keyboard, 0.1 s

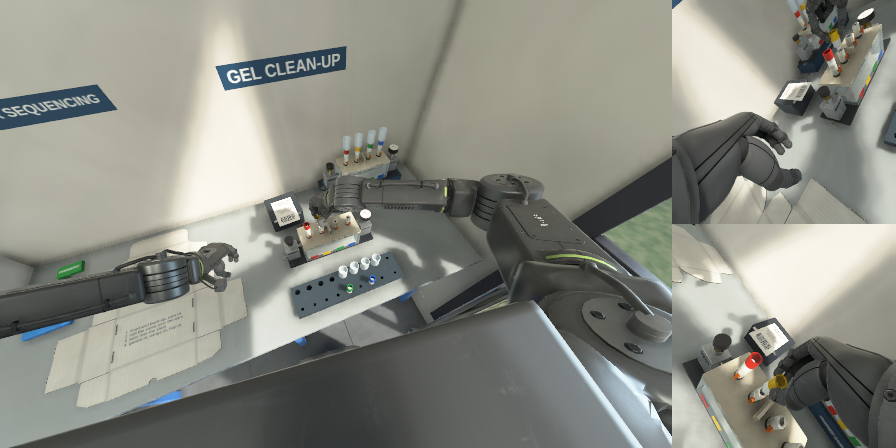R -47 554 395, -3 100 -1, -67 -1 75, 12, tips 12 26 105, 20 51 105, 5 51 105, -8 36 48, -18 35 43. L -276 549 234, 0 100 0, -6 0 -100, 28, tips 13 -19 105, 20 -60 106, 5 -60 105, -8 -34 55, -18 -33 50. Base. Head -14 56. Camera 1532, 0 83 56, 100 0 0

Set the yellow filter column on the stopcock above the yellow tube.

R> f2 x12
